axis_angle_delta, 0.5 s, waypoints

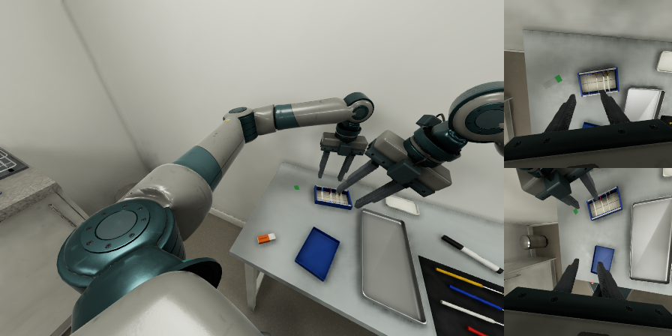R 499 107 236, -6 37 -93, 15 -91 -38, 44. L 663 216 131, 0 0 -100, 54 -84 0, 60. Base. Camera 115 64 568, 53 57 -63, 73 -68 0

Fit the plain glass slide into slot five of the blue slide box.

done
